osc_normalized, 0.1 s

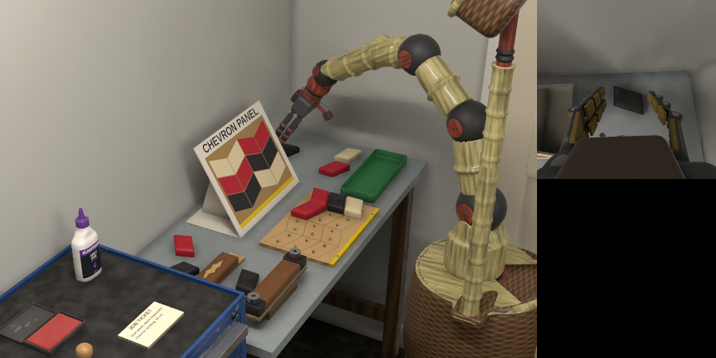R 767 -238 73, 50 3 -86, 6 -100 0, 85. Camera -486 1854 1268, 47 -74 -49, -85 -53 0

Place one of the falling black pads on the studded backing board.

[0.006, -0.006, -0.061, 0.000, 0.000, 0.000, -0.29]
